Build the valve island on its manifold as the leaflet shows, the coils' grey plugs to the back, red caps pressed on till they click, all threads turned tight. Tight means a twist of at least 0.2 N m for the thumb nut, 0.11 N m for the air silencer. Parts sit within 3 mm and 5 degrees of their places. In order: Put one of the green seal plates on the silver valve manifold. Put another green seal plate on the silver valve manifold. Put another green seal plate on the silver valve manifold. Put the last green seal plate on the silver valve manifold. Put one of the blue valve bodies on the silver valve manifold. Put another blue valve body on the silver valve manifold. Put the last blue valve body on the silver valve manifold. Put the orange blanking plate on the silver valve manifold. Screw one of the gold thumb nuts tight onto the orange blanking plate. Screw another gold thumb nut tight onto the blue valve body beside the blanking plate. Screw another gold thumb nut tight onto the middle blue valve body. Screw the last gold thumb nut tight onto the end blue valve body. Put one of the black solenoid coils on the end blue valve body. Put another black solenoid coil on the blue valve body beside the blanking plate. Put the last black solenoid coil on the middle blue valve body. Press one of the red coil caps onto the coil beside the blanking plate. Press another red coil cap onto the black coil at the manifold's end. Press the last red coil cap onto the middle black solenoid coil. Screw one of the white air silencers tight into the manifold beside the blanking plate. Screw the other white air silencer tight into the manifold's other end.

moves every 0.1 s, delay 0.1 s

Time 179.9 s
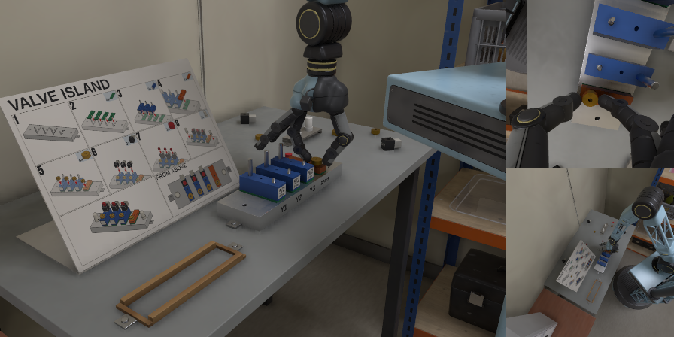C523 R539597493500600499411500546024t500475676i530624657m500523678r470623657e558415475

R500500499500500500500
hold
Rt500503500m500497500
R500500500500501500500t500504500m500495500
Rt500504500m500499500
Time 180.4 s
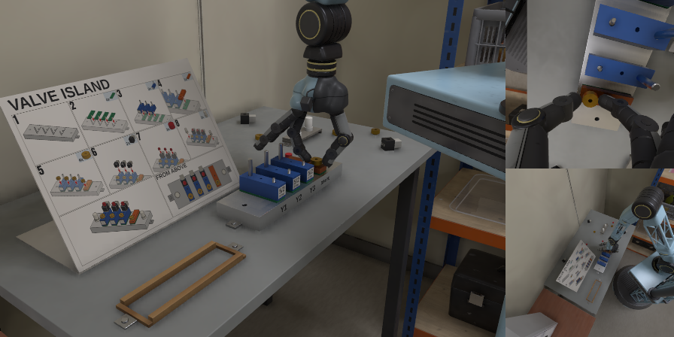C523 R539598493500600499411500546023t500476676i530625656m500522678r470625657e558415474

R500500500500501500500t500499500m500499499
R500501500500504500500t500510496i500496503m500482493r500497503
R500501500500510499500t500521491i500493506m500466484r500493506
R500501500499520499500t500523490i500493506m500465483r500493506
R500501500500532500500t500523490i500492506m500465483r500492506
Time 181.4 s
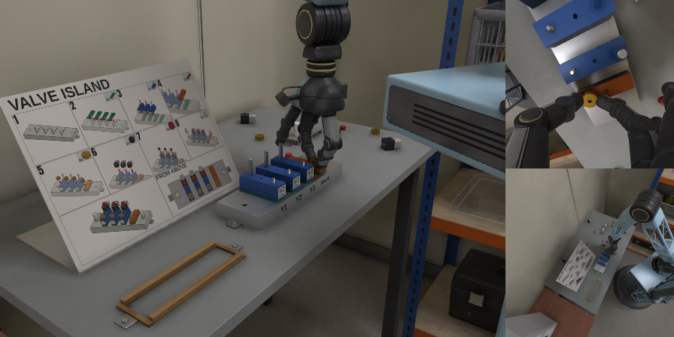C523 R539598493500600499468501595017t500479675i530608669m500519677r470608669e553416470

R500500500500523500500t500525488i500492505m500462480r500492505
R500500500500518500500t500528487i500491504m500458477
Ri500494503r500497501
Ri500495502r500499500
Rr500499500
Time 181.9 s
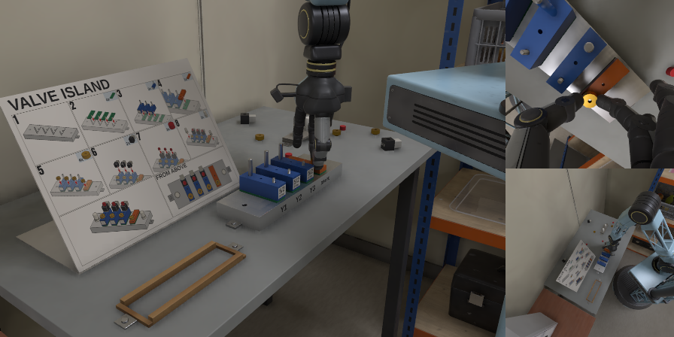C523 R539598493500600499496501600017t500479675i530597675m500519677r470599675e552416469

Rr500497501
hold
Rr500496501
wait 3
Rt500523490m500465483
R500499500t500509497m500486495
R500498500t500499500m500499500
R500497500m500501500
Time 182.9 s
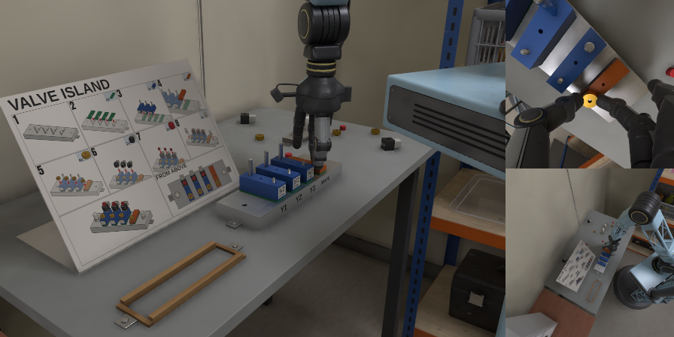C523 R539598493500600499496501600018t500478675i530595676m500520678r470594676e552416468

R499490502
R498484507m500498499
R492485522500499500500t500499500i500502499m500501500r500502499e498496487
R486492537500498500500t500494500i500513493m500506500r500513494e491505498
R480499548500497499500t500493501i500517491m500507501r500520489e488513510
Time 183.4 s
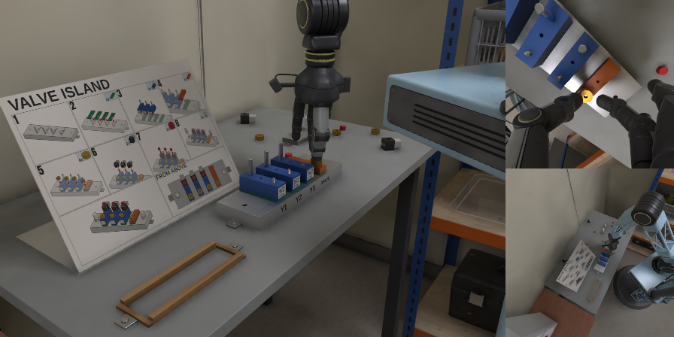C523 R537592498500600499495501600021t500477675i530596675m500521677r470595676e552414464

R479502550500496499500i500516490m500506500e488516517
R480504551501496500500i500515490r500515490e488518520
R479504552501496501500t500498500i500513490m500502500r500511492e489519521
R479504552501497501500r500509493
R479504551501496500500i500505496r500506495
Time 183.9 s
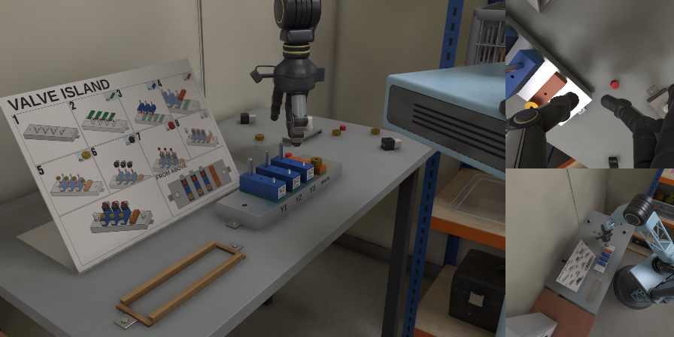C523 R526594524501600499489501599034t500470676i530621660m500528678r470620661e546424474

R480504551501496500500t500499500
R479504551501496501500
R480504552500497501500
R480504550500496501500
R480506548501496501500
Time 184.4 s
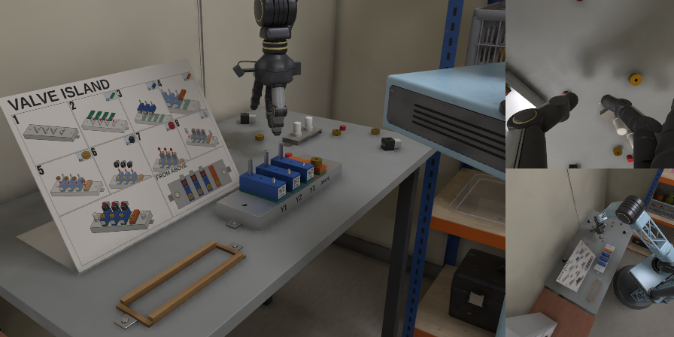C523 R516596549501600499483501598035t500470676i530625657m500528678r470625657e542436486

R482508543501497501500
R488511532501498501500
R492512519
R497509507
hold
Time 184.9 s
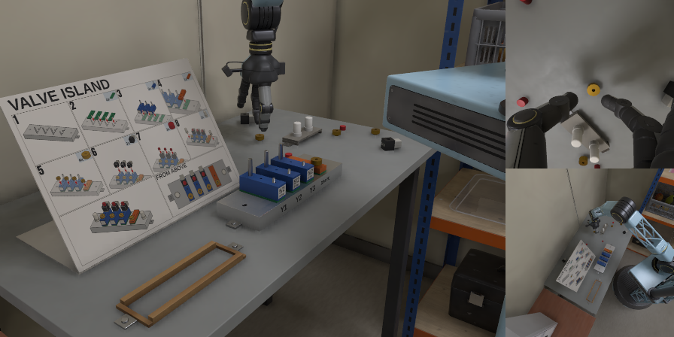C523 R509601566500600499478501598035t500469676i530624657m500528678r470625657e540446494

R500501499501500500500
hold
hold
R501505501
R501511502
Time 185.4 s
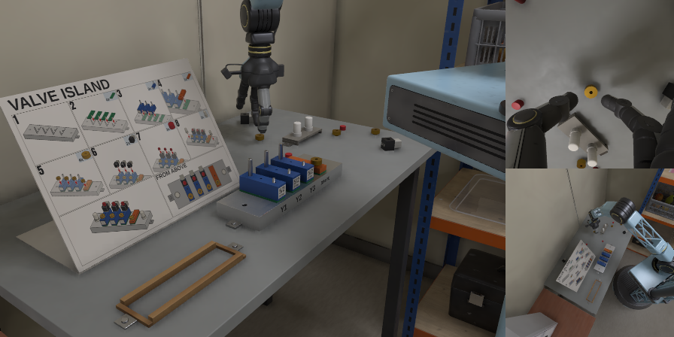C523 R509601566500600500478500598035t500469676i530624657m500528678r470625657e539446494

R501515502
R500514501
R501512500
R500511500t500501500m500499500
R500508500t500505500m500495500
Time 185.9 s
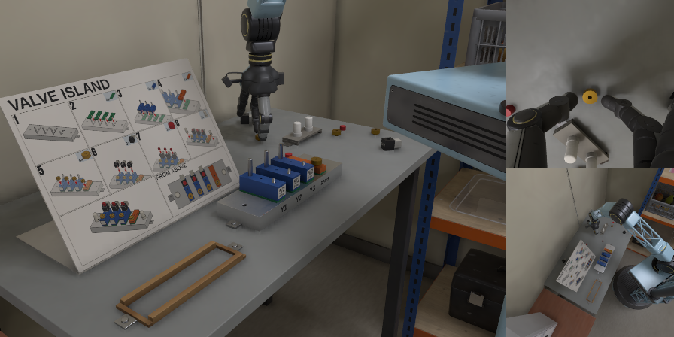C523 R509608566500600500478500598035t500469676i530624657m500528678r470625657e538451497

R500505500
Rm500495500
Rt500505500m500495500
Rm500496500
Rt500505500m500495500
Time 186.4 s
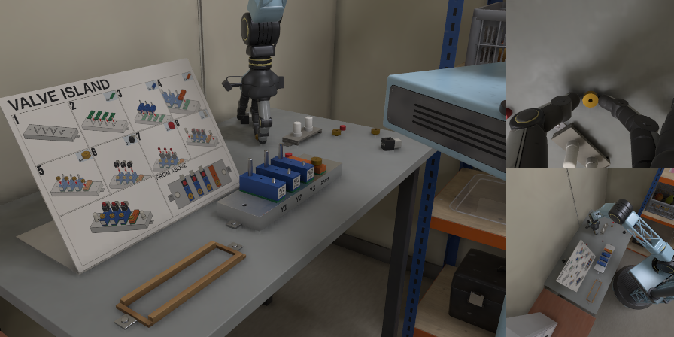C523 R509609566500600500478501598025t500473676i530624657m500522678r470625657e538452497

Rt500505500m500495500
Rt500505500m500499500
Rt500502499m500497499
Rt500505498i500498502m500493497r500497502
Rt500508497i500493506m500488495r500493506
Ri500491507m500489496r500493506
Ri500491507r500492506
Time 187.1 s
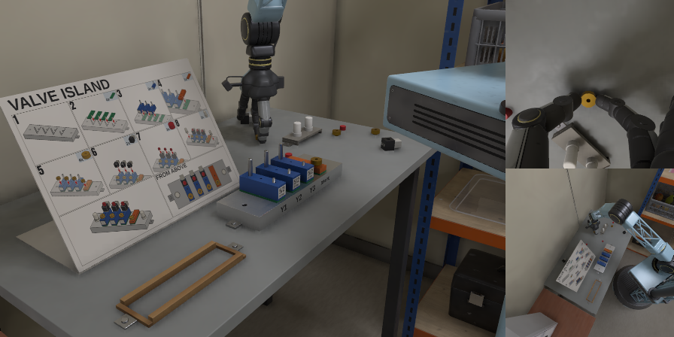C523 R509609566500600499478501598019t500475676i530620661m500518677r470621660e538452497

Ri500492506r500492506
Ri500492505r500492506
Ri500492505r500492505
Ri500492505r500492505
R501497499i500492505r500492505e498497495
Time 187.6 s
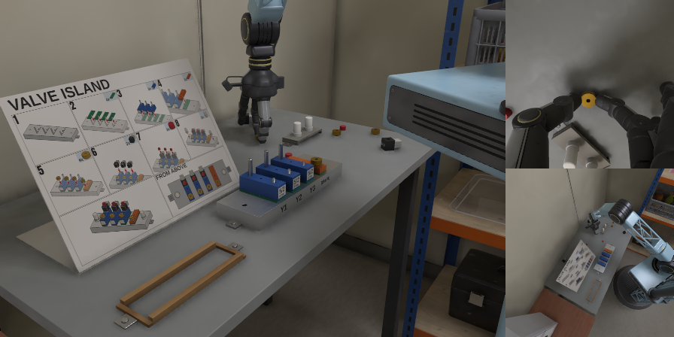C523 R509609566500600499478501598019t500475676i530607670m500518677r470608670e538452497

R502489494i500492504r500492505
R505482481501499500500
R509479465500498500500
R512482452i500496502r500499500
R514484445
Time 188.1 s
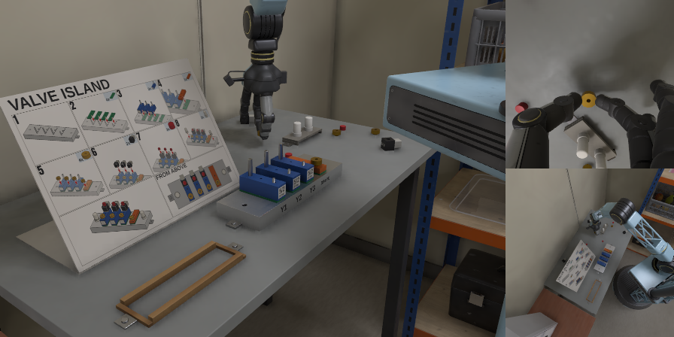C523 R512603557500600500477500597019t500476676i530598675m500518677r470599675e540441489

R514486442500498499500
R515486443r500498501
R514486443499498499500
R515486443499498500500
R515486443499498500500
